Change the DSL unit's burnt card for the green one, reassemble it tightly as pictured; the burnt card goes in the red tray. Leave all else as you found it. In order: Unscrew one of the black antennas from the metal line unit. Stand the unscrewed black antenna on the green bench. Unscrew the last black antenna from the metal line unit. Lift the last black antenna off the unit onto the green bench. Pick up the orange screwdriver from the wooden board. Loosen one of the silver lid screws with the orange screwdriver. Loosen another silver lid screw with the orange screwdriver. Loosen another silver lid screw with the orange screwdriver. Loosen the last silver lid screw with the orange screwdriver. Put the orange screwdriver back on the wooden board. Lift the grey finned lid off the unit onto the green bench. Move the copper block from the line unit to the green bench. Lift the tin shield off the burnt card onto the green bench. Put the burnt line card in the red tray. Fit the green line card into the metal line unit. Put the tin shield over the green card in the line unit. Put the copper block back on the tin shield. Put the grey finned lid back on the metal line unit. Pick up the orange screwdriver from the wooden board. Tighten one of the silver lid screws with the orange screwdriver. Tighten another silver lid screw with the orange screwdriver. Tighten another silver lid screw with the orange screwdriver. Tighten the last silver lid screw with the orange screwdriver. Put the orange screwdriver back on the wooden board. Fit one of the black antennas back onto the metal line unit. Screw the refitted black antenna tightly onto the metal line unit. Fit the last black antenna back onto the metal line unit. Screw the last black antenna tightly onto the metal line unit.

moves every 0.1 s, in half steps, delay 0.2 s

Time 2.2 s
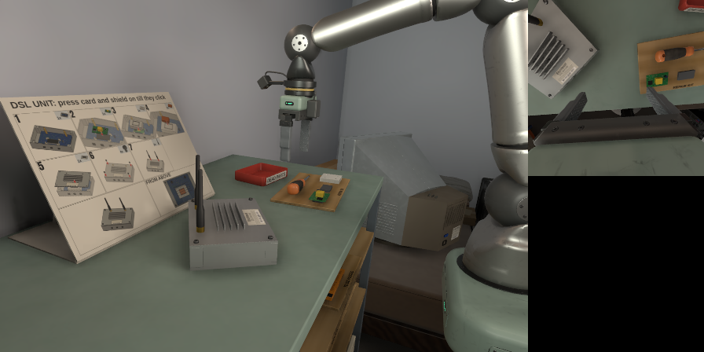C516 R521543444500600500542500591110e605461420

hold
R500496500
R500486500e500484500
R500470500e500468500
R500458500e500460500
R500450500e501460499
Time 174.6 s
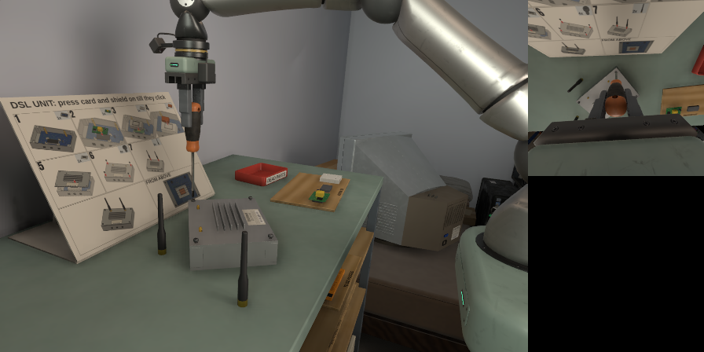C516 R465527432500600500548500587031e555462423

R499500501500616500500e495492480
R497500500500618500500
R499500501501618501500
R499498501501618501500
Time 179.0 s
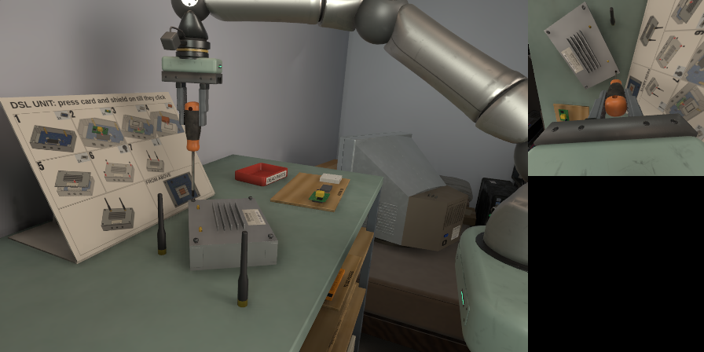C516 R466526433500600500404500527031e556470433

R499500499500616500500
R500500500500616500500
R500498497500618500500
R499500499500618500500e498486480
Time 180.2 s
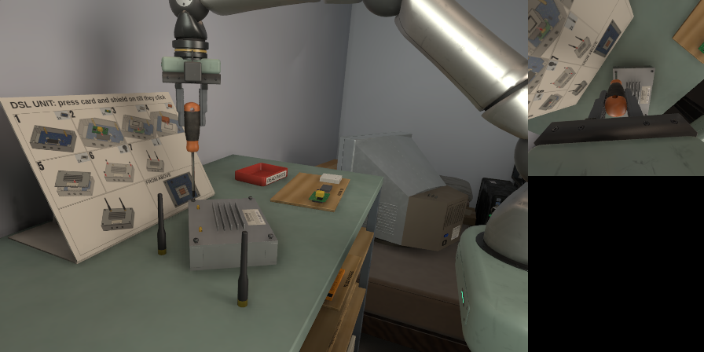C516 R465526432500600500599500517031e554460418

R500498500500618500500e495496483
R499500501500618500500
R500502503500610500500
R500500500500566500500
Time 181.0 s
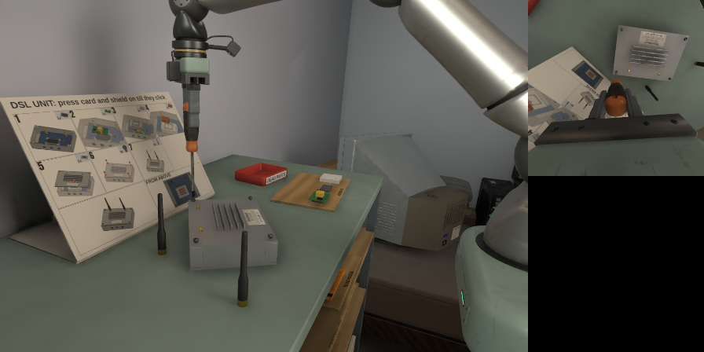C516 R465526433500600500541500409031e552458410

R500500500500500500500
R500504500
R500514500
R500516500500474500500
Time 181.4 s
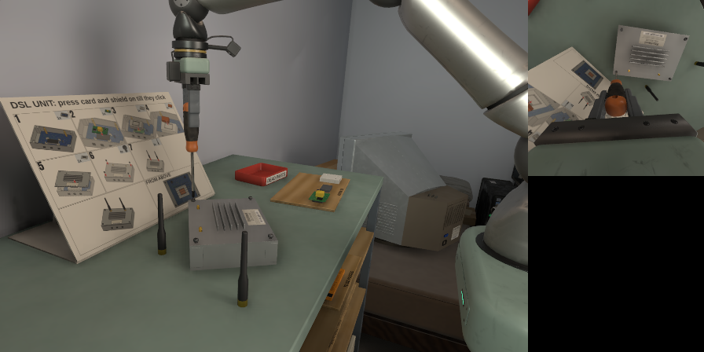C516 R465527433500600500541500409031e552458410

R501506499500428500500
R501506499500396500500e508506523
R501506499500386500500
R500506500500386500500
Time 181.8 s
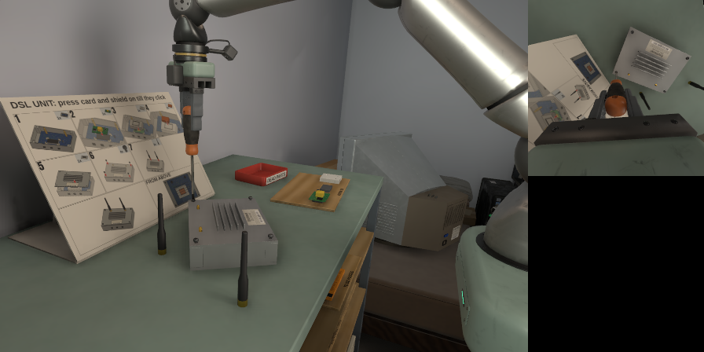C516 R465528432500600500570500429031e552458411

R500506500500384500500
R500506500500384500500e507512529
R501506501500384500500
R501506501500384500500
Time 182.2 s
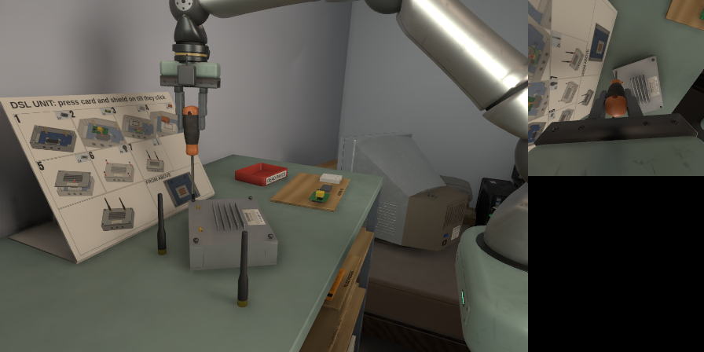C516 R465528432500600500600500497031e554459416

R501506501500386500500
R501506501500386500500e506514527
R501506501500384500500
R500506503500384500500
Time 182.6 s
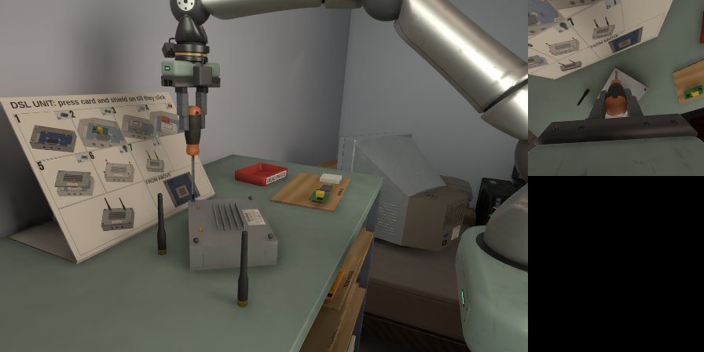C516 R466528432500600500558500581031e555461421

R500506503500384500500e505520528
R500506503500384500500
R500506503499384501500
R500506503500384500500
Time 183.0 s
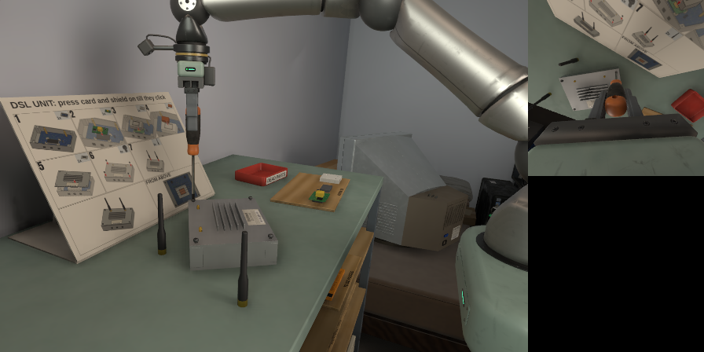C516 R466528432500600500486500599031e556465427

R499506501500384500500e500524524
R500506503500384500500
R500506503499384501500
R499504501499384501500
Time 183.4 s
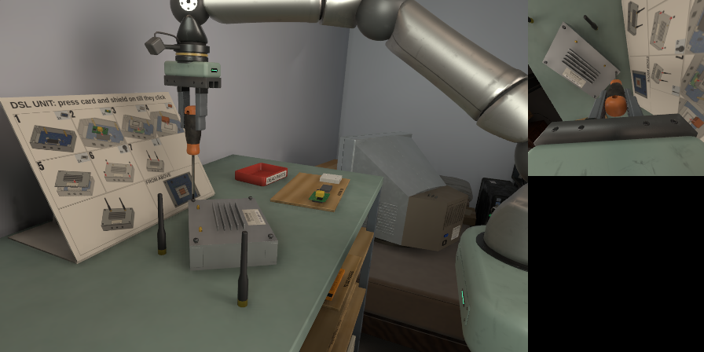C516 R466528432500600501410500543031e556469431

R499502501500386500500e496526520
R499496501500430500500
R500488500499508501500
R500484500500568500500
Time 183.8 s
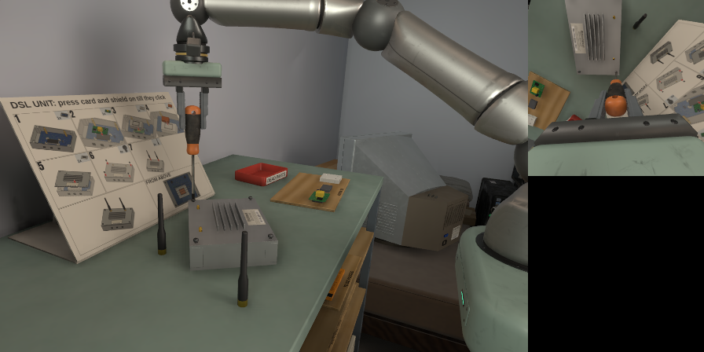C516 R466528433500600500407500463031e556473435

R501490499500600500500
R501498499500614500500e502480485
R503500500500618500500
R499500499500618500500
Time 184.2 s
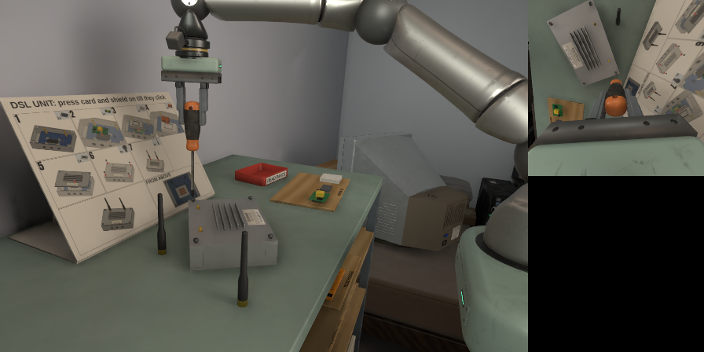C516 R466526433500600500400500505031e556470433

R500500497500616500500e499484482
R500500497500616500500
R500500500500618500500
R500498497500618500500
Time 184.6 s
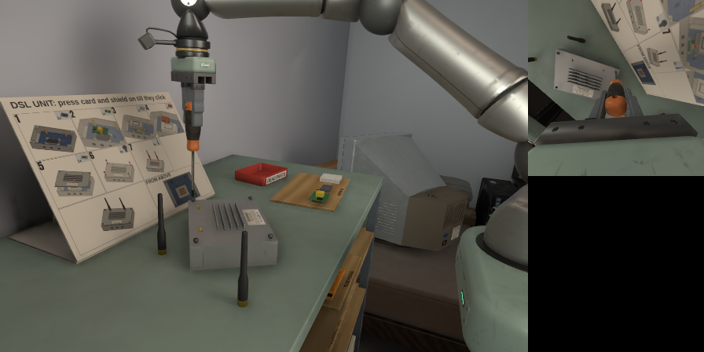C516 R466526432500600500451500587031e556466429

R499500499500618500500e497486481
R499500499500618500500
R497500500499616501500
R499498499500616500500
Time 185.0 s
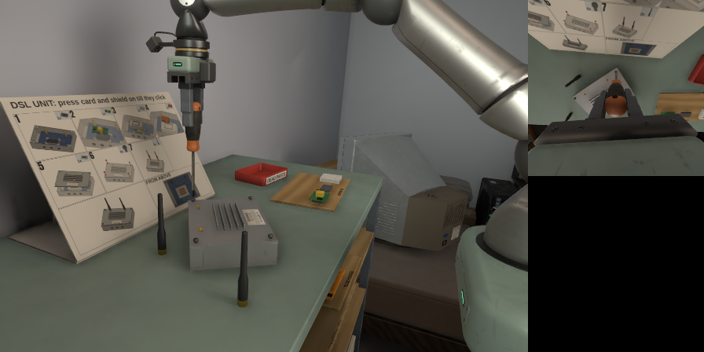C516 R466526432500600500538500592031e556463424

R500500500500618500500e495492480
R499500501500618500500
R499500501500618500500
R497500500500618500500
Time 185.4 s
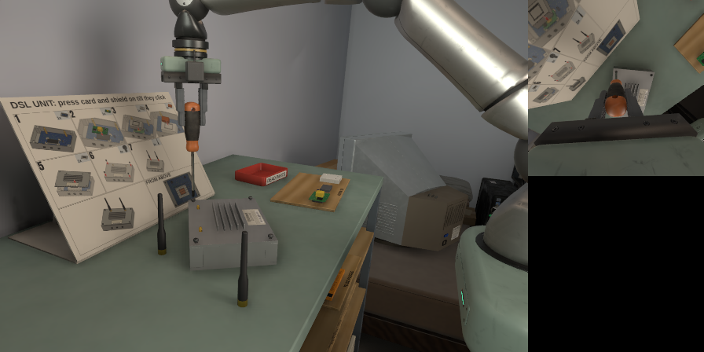C516 R465526432500600500596500528031e554460419

R499500501501616501500e497492481
R500500503501616501500
R501500501500618500500
R500500500500590500500
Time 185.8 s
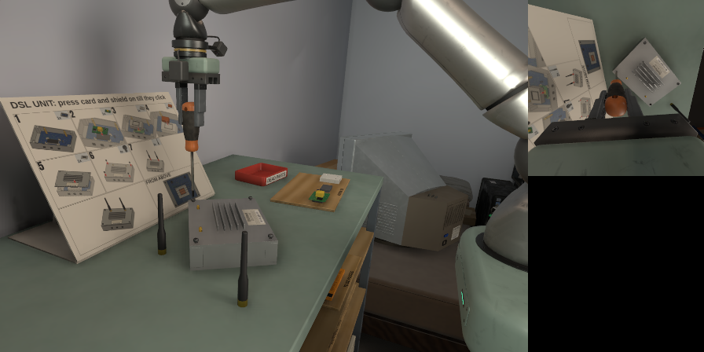C516 R465526432500600500582500442031e553459414

R500498500500542500500
hold
R500500500500502500500
hold
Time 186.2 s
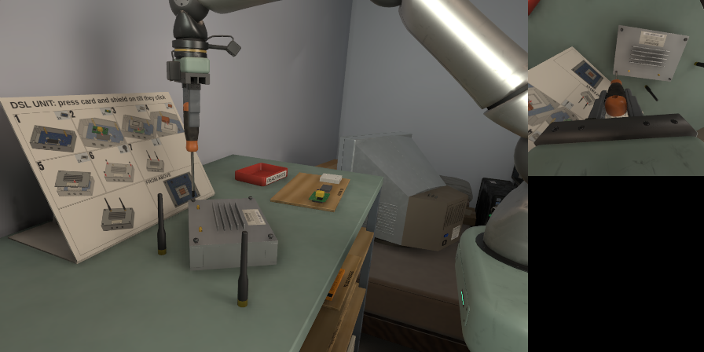C516 R465526432500600500542500409031e552458410

hold
R500508500
R500516500500492500500
R500514500500452500500
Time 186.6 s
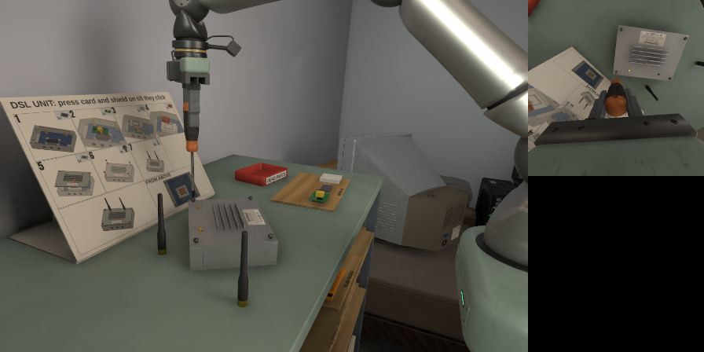C516 R465527432500600500541500409031e552458410

R500506500500408500500e506508524
R500506500500388500500
R500506500499386499500
R501506499500386500500
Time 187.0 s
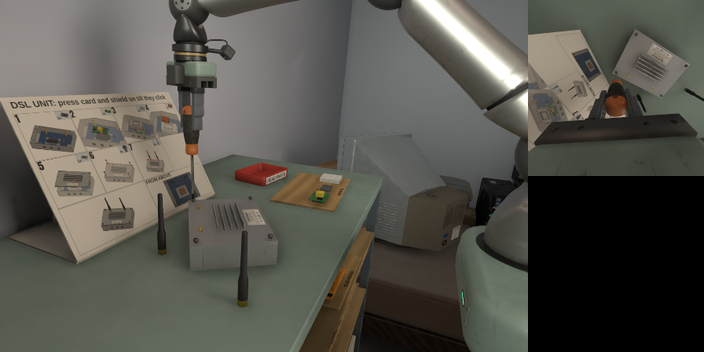C516 R465528432500600500578500437031e553458413

R501506499500384500500e507508526
R501506501500384500500
R501506501499384499500
R501506501500384500500e506514527
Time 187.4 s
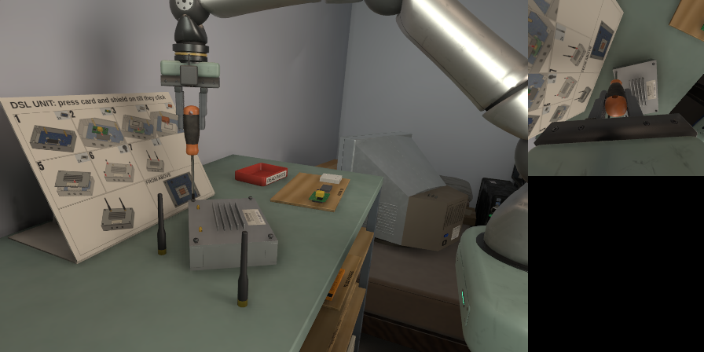C516 R465528432500600500598500519031e554460417

R501506501500384500500
R501506501500384500500
R501506501500384500500
R500506503500384500500e505518528
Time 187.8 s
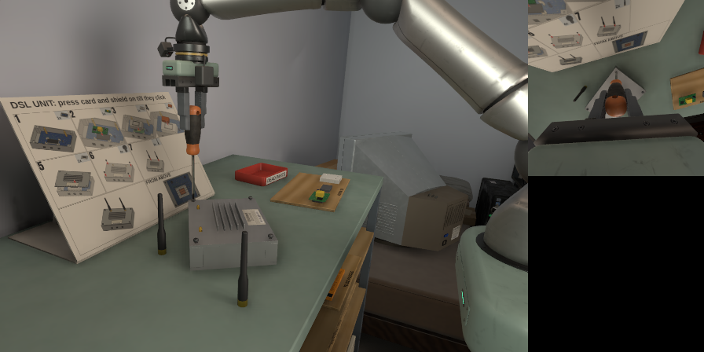C516 R466528432500600500549500587031e555462422

R500506503500384500500
R500506503500386500500
R500506503500386500500e505522526
R500506503500384500500
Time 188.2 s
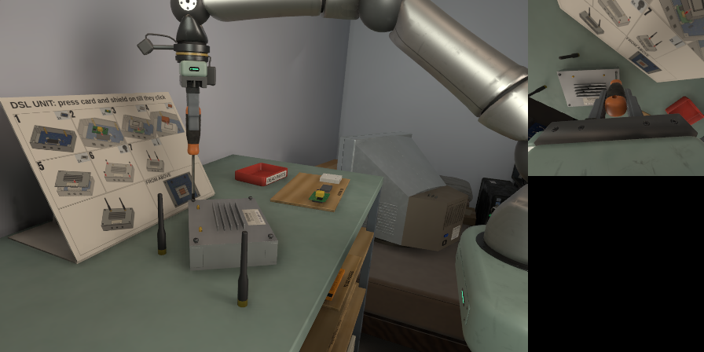C516 R466528432500600500464500593031e556465427

R498506504499384501500
R500506503499384501500
R497506503500384500500e498526521
R499504501500384500500
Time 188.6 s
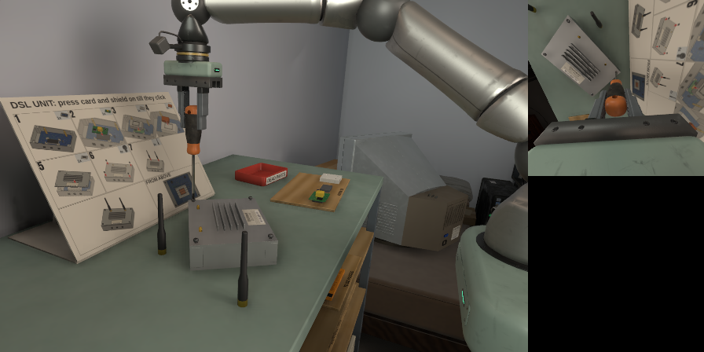C516 R466528433500600500406500533031e556469432

R499500501500398500500
R500492500499466501500
R500484500500544500500e500494494
R501486499500590500500
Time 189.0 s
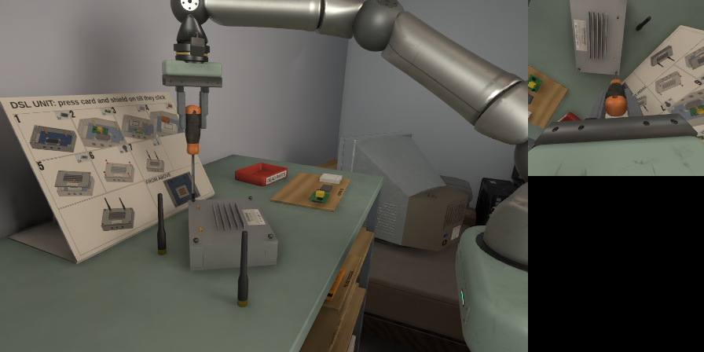C516 R466528433500600500408500460031e556473435

R500496500500608500500
R500498500500616500500
R501500499500618500500e501482483
R501500499500618500500
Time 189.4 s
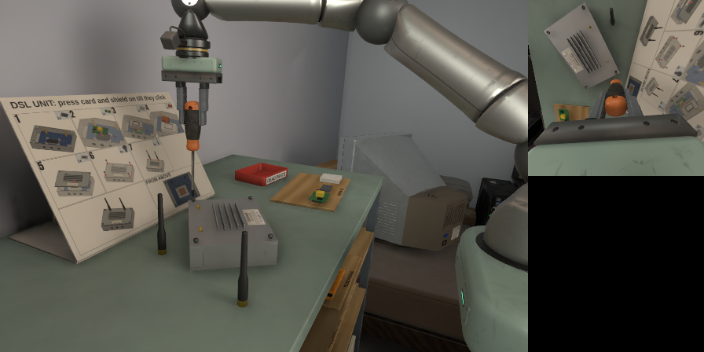C516 R466526433500600500404500527031e556470433

R501500499500616500500
R500498497500616500500
R499500499500618500500e498486483
R499500499500618500500
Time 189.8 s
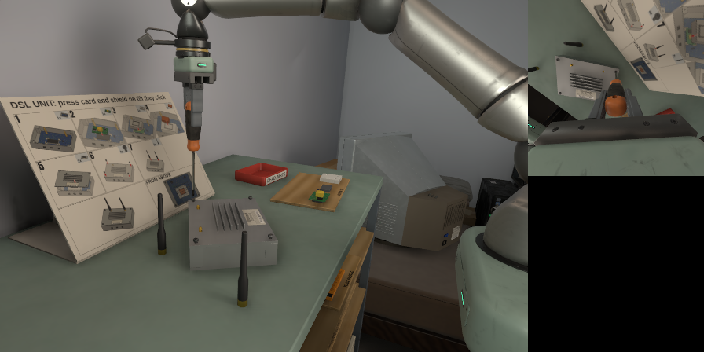C516 R466526432500600500461500592031e556466428

R499500499499618501500
R499498499500616500500
R499500501500616500500e495490480
R497500500500618500500
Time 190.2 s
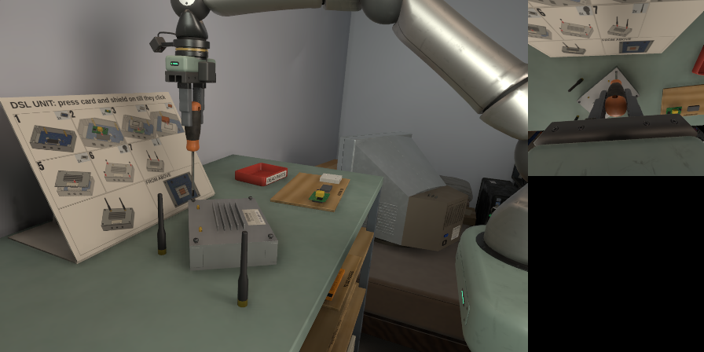C516 R466526432500600500548500588031e556462424

R499500499500618500500
R499500499500618500500
R499500501500618500500e497492481
R500500503501616501500
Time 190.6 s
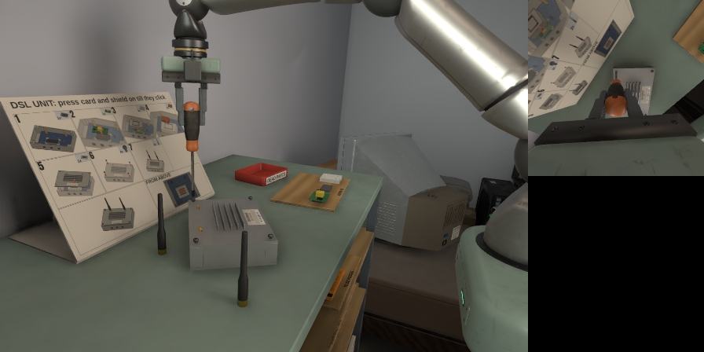C516 R465526432500600500599500517031e554460418

R500500503500618500500
R500498500500618500500
R499500501500608500500e495498483
R500500500500566500500
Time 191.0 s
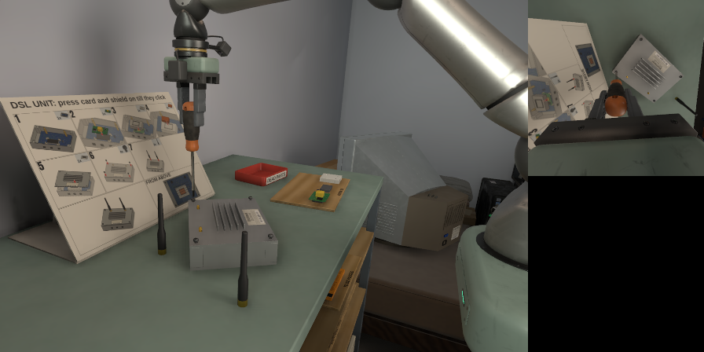C516 R465526432500600500574500433031e553458414

R501500501500524500500
hold
hold
R499508501
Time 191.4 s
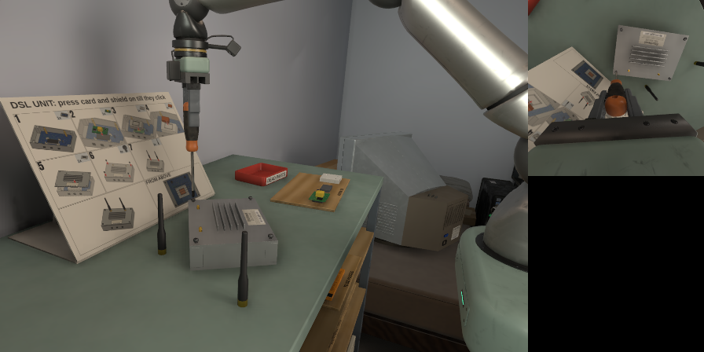C516 R465526432500600500541500409031e552458411

R499516501500492500500
R500514500500452500500
R500506497500408500500
R501506499500388500500e506506524
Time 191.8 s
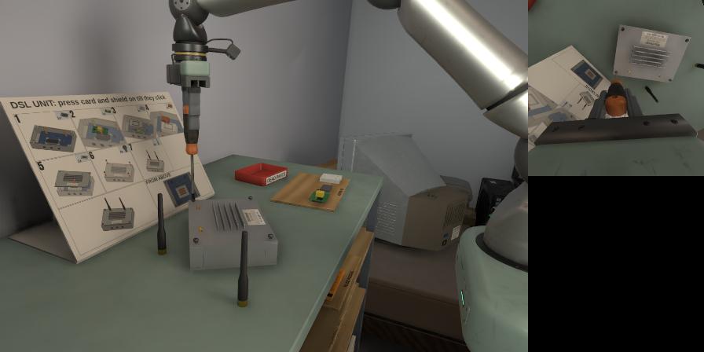C516 R465528433500600500548500412031e552458411

R501506499500382500500
R503506500500382500500
R500506500500384500500e506512527
R500506500501384499500
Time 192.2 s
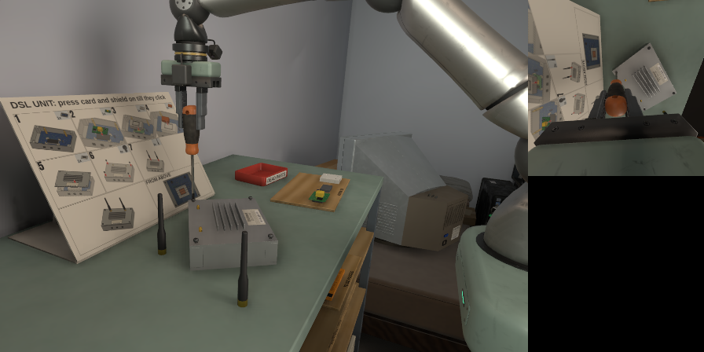C516 R465528432500600500594500466031e554459415

R501506501500382500500
R501506501500382500500
R501506501500384500500e505516528
R501506501500384500500
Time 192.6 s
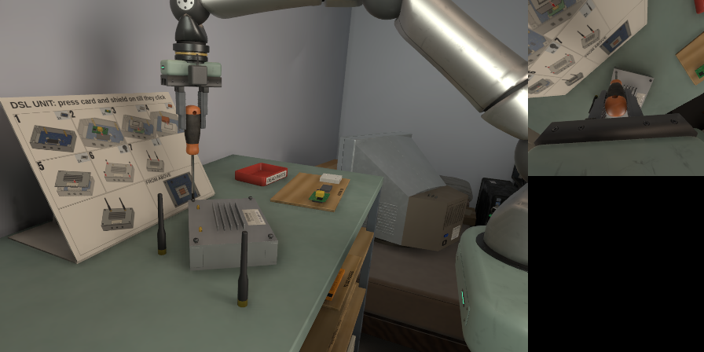C516 R465528432500600500580500560031e555461420

R501506501500382500500
R500506503500382500500
R500506503500384500500e502522528
R500506503500384500500
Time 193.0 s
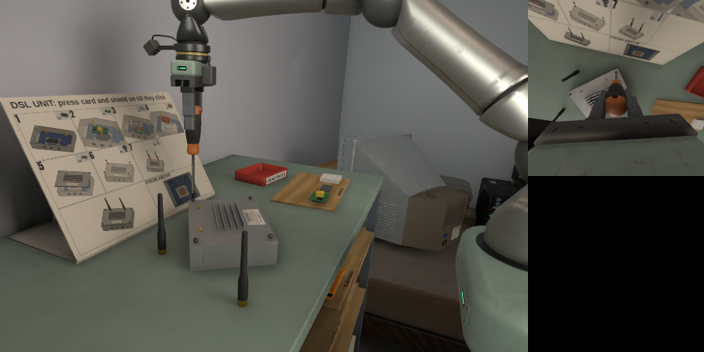C516 R466528432500600500504500600031e556464425

R500506503500382500500
R499506501500382500500
R499506501500384500500e500524524
R499506501500384500500
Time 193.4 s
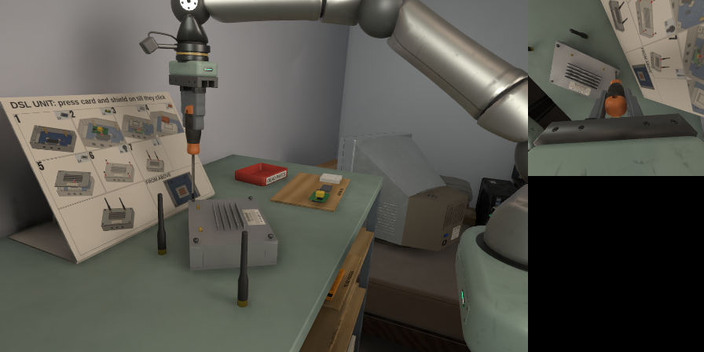C516 R466528432500600500425500566031e556468430

R499506501500390500500
R499506501499432501500
R500506503499476501500
R500506500
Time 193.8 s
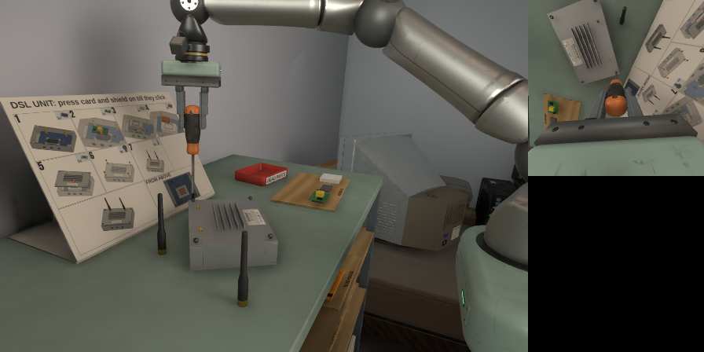C516 R466528433500600500400500498031e556472434

hold
R499504499
R500496500
R501484501
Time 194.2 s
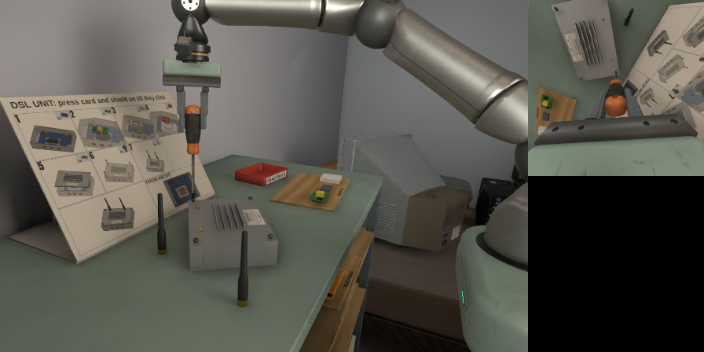C516 R466528433500600500401500488031e556472435

R508462509500500500500
R518450522500502500500e513488502
R543464553500508500500e539486521
R569484581500514500500e566480537
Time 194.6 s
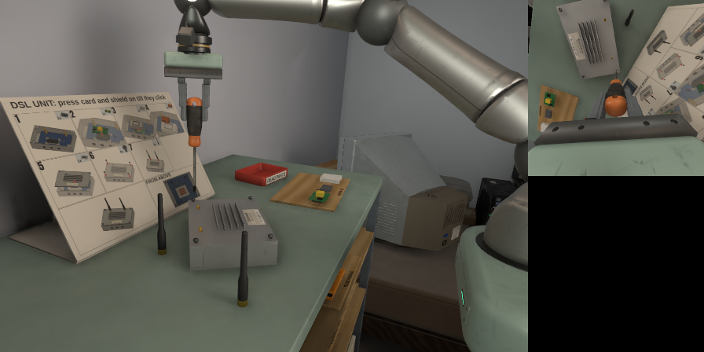C516 R466524434500600500401500488031e557471434

R581494594500518500500e576480538
R583498593501518499500e575482534
R586500587510520499500e577472522
R590502577523522498500e579458503
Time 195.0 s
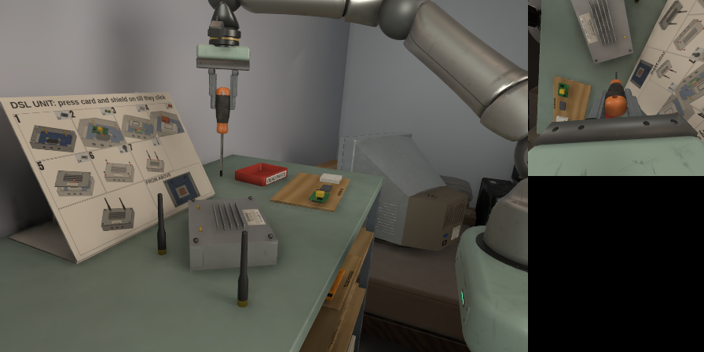C516 R481519452499600500400499499031e569467440

R591508560543522493500
R587518547558524490500
R580528543566524486500
R576538550566524483500e493464454
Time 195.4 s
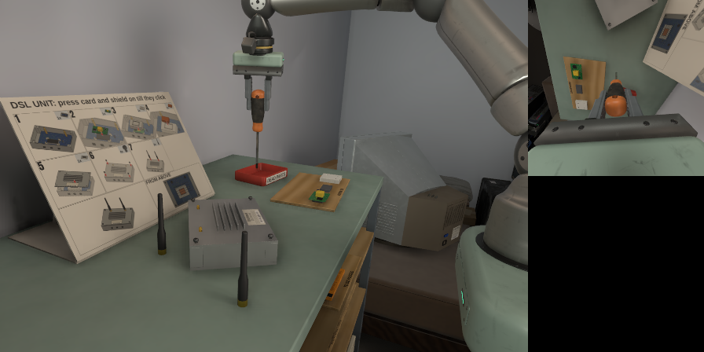C516 R499520466502598518401500513031e586458441

R570550558566522480500e473492476
R567558564565520479500e456514497
R563568559560512480500e450530514
R559580552555502480500e447544528
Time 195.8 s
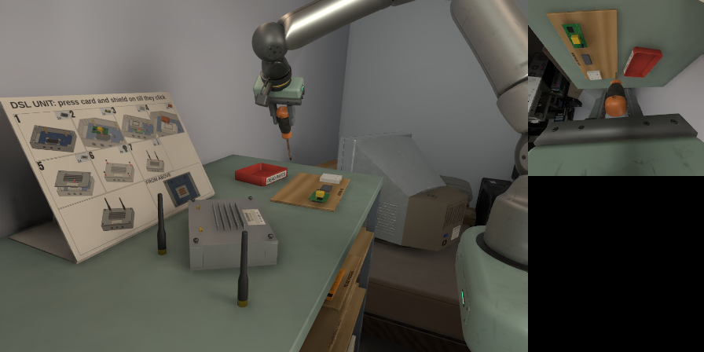C516 R518530480523573565406500533031e587449431

R540590534537500485500e446558536
R518592516522500491500e450564538
R507566505e466548526
R501532501e484524512
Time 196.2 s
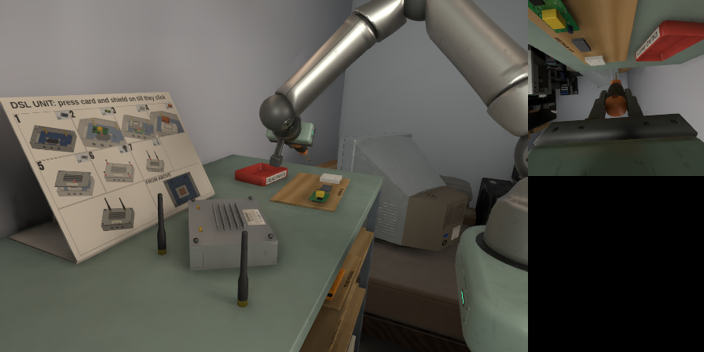C516 R529548489533544584407500536031e576458437

R500510500
hold
R499500499501500499500
hold
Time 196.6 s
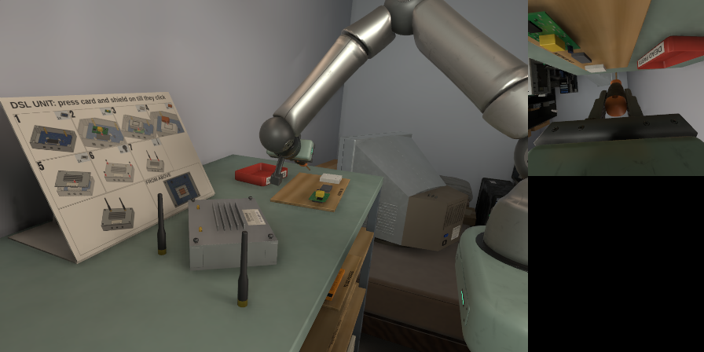C516 R529555490533541585407500536031e572465440

R500500500
R500504500500500500507
R500524497
R499548496
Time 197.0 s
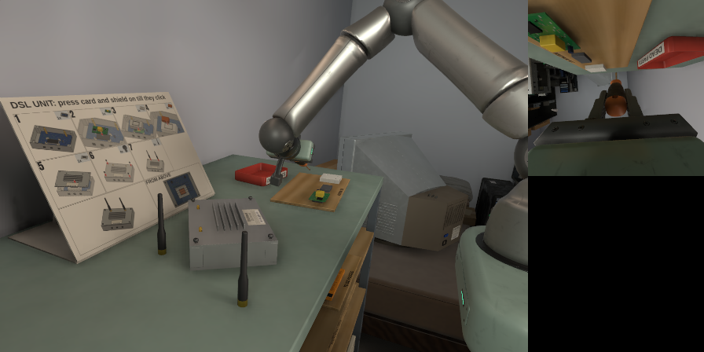C516 R529555490533541585407500536031e572465440

R496558490e477542519
R494560484e474546519
R495562486499500501507
R496556490
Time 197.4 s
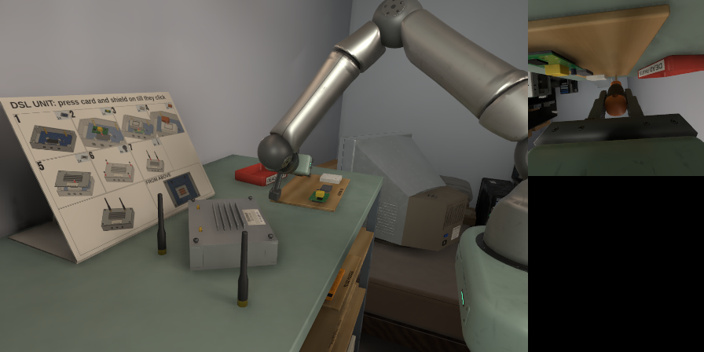C516 R529563489533540585407500536032e568471443

R499536496
R499516499499500501523
hold
hold
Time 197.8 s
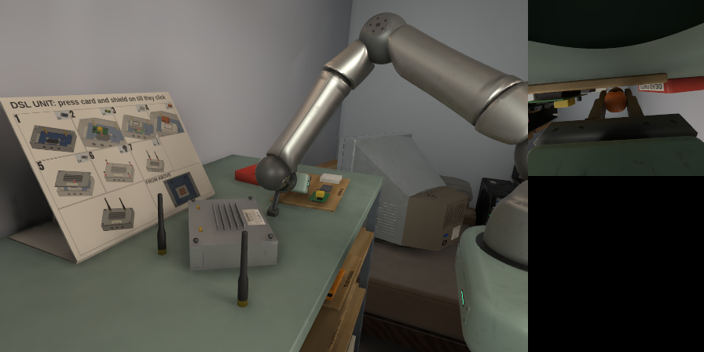C516 R528574486533540586407500536032e562479445

hold
hold
hold
R500466500
R496434493497498500513e526450484
